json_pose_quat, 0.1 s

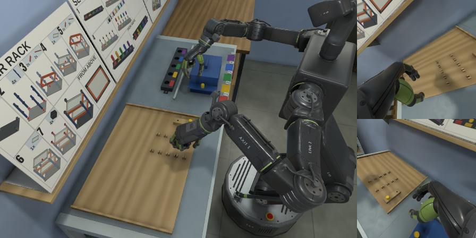R 502 94 1012, -26 30 -92, 80 59 -4, 30, tips 15 24 124, 24 69 125, 6 70 125, -10 40 66, -22 39 60. L 347 466 1024, 0 0 -100, -91 -42 0, 40, tips 15 -19 124, 23 -74 125, 6 -74 125, -10 -40 66, -22 -39 59. Base. Camera 112 955 1778, 32 -58 -75, -88 -48 0
{"right": {"position": [0.502, 0.094, 1.012], "rotation": [0.188, -0.444, -0.873, -0.076], "gripper": 0.030, "thumb": [0.015, 0.024, 0.124], "index": [0.024, 0.069, 0.125], "middle": [0.006, 0.070, 0.125], "ring": [-0.010, 0.040, 0.066], "little": [-0.022, 0.039, 0.060]}, "left": {"position": [0.347, 0.466, 1.024], "rotation": [0.002, 0.843, -0.538, 0.001], "gripper": 0.040, "thumb": [0.015, -0.019, 0.124], "index": [0.023, -0.074, 0.125], "middle": [0.006, -0.074, 0.125], "ring": [-0.010, -0.040, 0.066], "little": [-0.022, -0.039, 0.059]}, "base": [0.000, 0.000, 0.000]}

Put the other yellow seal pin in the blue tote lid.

{"right": {"position": [0.485, 0.147, 1.004], "rotation": [0.140, -0.409, -0.900, -0.052], "middle": [0.006, 0.069, 0.125], "ring": [-0.010, 0.041, 0.066], "little": [-0.021, 0.039, 0.060]}, "left": {"rotation": [0.002, 0.843, -0.538, 0.002], "middle": [0.007, -0.075, 0.125], "ring": [-0.010, -0.039, 0.066], "little": [-0.021, -0.040, 0.059]}}
